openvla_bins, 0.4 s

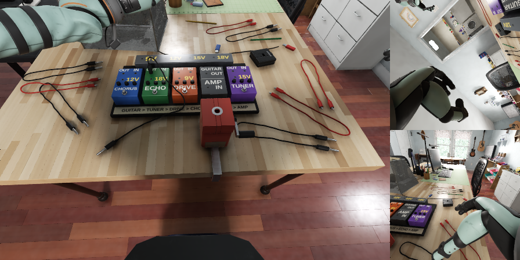R 363 -106 311, -63 27 73, 25 -82 52, 81, tips 13 -10 103, 18 89 104, 3 90 105. L -109 -362 461, 25 -78 57, -94 -4 35, 13, tips 14 -21 90, 14 -58 91, 5 -36 63. Base. Head -1 44. Camera 473, 0 -54 -84

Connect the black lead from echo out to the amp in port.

128 128 128 128 128 128 255 128 128 128 128 128 128 128 128 128 182 201 109 108 179 227 42 128 128 128 128 128 128 128 128 128 128 128 128 128 128
